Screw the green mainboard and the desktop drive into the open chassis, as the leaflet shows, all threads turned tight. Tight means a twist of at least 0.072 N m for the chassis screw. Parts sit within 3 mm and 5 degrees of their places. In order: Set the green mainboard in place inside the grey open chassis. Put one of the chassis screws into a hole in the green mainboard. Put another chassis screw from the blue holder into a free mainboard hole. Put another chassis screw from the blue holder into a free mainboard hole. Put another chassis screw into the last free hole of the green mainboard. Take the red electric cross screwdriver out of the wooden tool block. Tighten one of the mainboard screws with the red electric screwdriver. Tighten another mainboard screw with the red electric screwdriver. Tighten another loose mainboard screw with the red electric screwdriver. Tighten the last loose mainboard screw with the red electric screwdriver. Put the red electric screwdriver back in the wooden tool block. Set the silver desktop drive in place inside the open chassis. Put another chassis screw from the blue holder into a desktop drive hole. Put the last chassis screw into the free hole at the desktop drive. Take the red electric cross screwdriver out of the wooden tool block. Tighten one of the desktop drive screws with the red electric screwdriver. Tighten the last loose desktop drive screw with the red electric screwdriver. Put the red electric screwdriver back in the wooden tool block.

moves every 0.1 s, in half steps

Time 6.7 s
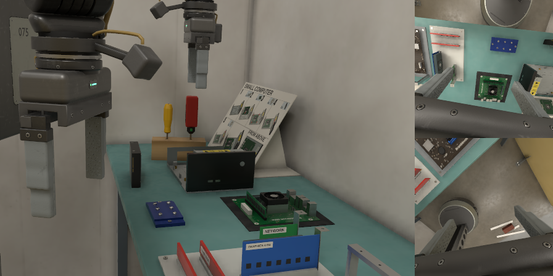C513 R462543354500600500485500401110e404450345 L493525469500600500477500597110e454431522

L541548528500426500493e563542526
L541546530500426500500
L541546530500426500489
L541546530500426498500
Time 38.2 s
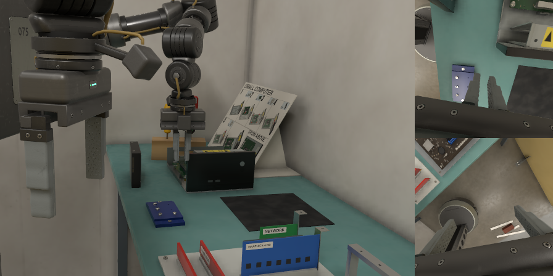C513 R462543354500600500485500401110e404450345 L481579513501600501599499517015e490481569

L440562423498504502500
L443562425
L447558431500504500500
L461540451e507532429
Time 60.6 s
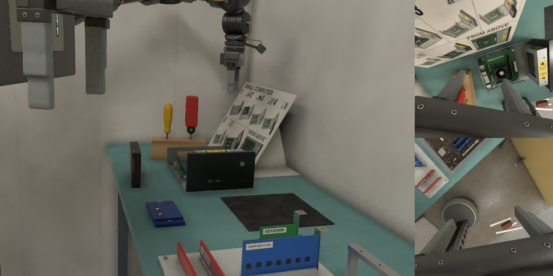C513 R463518355500600500486500401110e404424345 L518541599500600500476500403068e462458616

R498498502 L496498502 B470499538
L489496507 B459498553
R487490509 B457498555
B464499544
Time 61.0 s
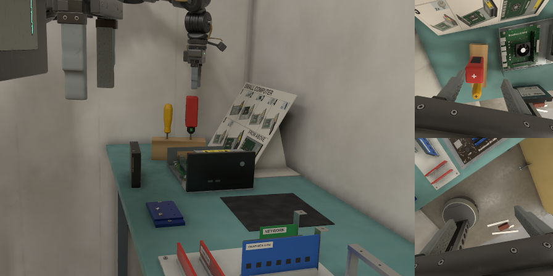C513 R463517371500600500500500400110e408424352 L483540621500600499490500400068e430458628

B479499525
R513510489
R519512486 L523504488
hold
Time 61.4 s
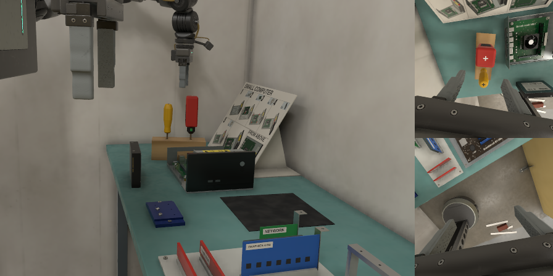C513 R464518372500600500503500400110e408424354 L477540623500600500493500400068e418458631

R498498502
hold
hold
hold
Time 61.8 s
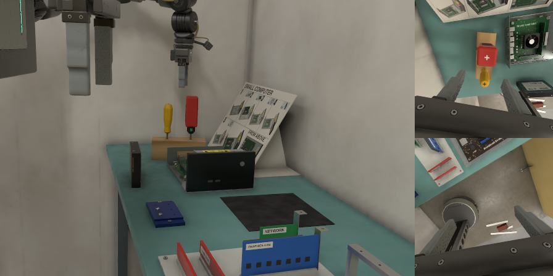C513 R463517373500600500503500400110e408424354 L477540624501600500493500400068e419458631

hold
hold
hold
L506502501500494500500
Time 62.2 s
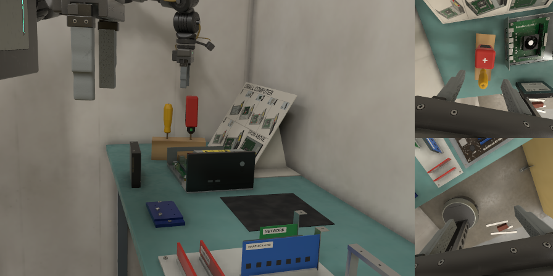C513 R464518372500600500503500400110e408424354 L478541623500600500493500400068e419458631

L518504502500486500500
L536510499500478500500
L542516498500476500500
L532518497500484500500
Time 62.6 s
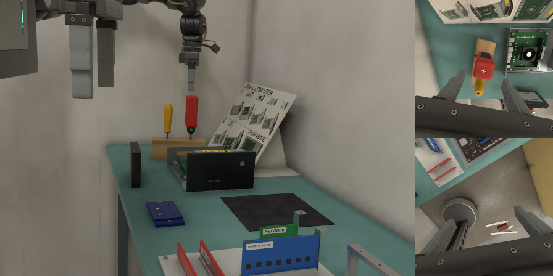C513 R464518372500600500503500400110e408424354 L485543623500600500507500400068e425459627

L514514501500492500500
hold
hold
L498500500
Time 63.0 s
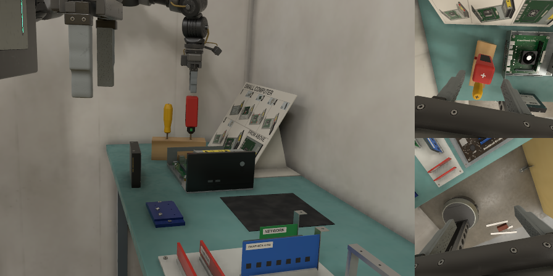C513 R463517373500600500503500400110e408424354 L485544623500600500509500400068e427460626

hold
hold
hold
L498512504
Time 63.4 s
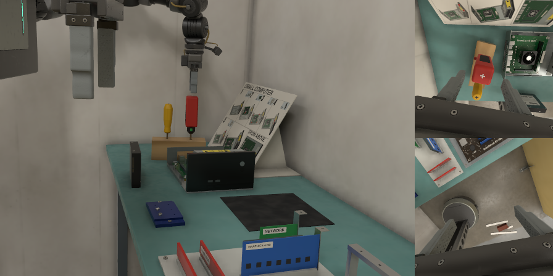C513 R464518373500600500503500400110e408424354 L486544623500600500509500400068e426461626

L497528508
L497552510
L499570508
L501584506
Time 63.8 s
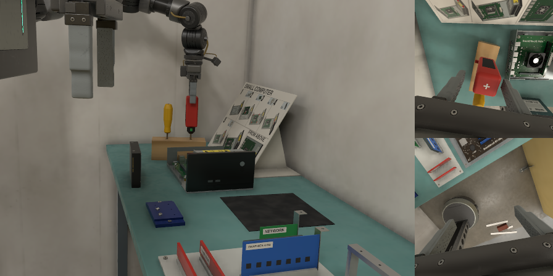C513 R464518373500600500503500400110e408424354 L485556625500600500509500400068e427466627

L500582502
L498562500
L498538498
L500516500
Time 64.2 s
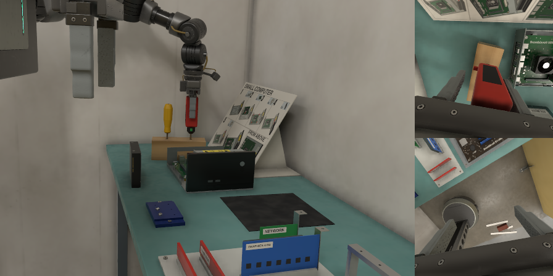C513 R464518373500600500503500400110e408424354 L485567625500600500509500400068e429473626

hold
hold
L500500500500500500460
L500500500500500500460
L500500500500500500460
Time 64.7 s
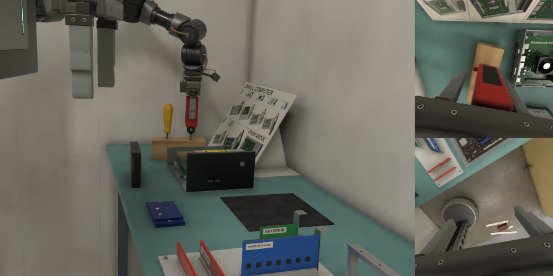C513 R464518373500600500503500400110e408424354 L485567625500600500509500400064e429473626

L500500500500500500460
L498500502500500500460
L498500502500500500460
L498500502500500500490
